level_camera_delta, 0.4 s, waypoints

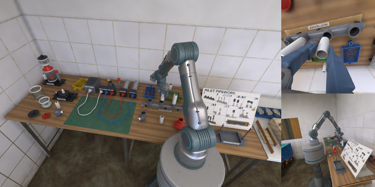R 188 874 947, 13 98 17, -80 1 60, 31. Base. Camera 1031, 1 68 74, 100 -1 0

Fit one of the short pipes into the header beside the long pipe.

R491510492499504501470 B500500500
